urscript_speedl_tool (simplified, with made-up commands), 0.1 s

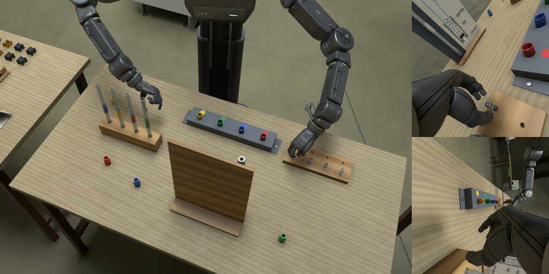R -208 1175 965, 7 84 -54, 99 0 13, 26, tips 13 13 104, 12 66 105, 6 37 62, -8 34 56, -18 33 50. L 337 1217 790, 0 100 0, 79 0 61, 29, tips 13 -18 104, 20 -59 105, 5 -60 105, -8 -34 55, -18 -33 50. Base. Camera 1287, 0 82 57, 100 0 0

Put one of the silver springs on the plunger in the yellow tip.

right: speedl(in_tool([0.000, 0.000, 0.000, 0.00, 0.00, 0.00]), a=5)
right: rq_move(174)
right: set_thumb([0.000, 0.000, 0.000])
right: set_index([0.000, 0.000, 0.000])
right: set_middle([0.000, 0.000, 0.000])
right: set_ring([0.000, 0.000, 0.000])
right: set_little([0.000, 0.000, 0.000])
left: speedl(in_tool([0.000, 0.000, 0.000, 0.00, 0.00, 0.00]), a=5)
left: rq_move(173)
left: set_thumb([0.000, 0.000, 0.000])
left: set_index([0.000, -0.012, 0.000])
left: set_middle([0.000, 0.000, 0.000])
left: set_ring([0.000, 0.000, 0.000])
left: set_little([0.000, 0.000, 0.000])
set_base([0.000, 0.000, 0.00])
